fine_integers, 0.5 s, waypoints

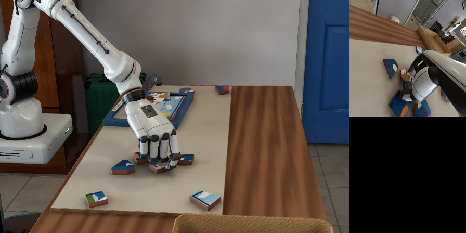R 621 -329 23, 0 0 -100, 71 -71 0, 21, tips 24 37 155, 24 98 157, 9 61 93, -14 58 83, -30 57 75. Base. Camera 847 -1635 697, -13 92 -37, 99 12 -3
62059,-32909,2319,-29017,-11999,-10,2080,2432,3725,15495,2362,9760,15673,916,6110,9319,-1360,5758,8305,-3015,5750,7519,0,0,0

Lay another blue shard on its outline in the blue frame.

61817,-32001,5072,-28915,-12238,-5,693,2521,5121,14989,2591,8387,15091,917,6405,8910,-1422,6014,8006,-3055,5922,7264,0,0,0
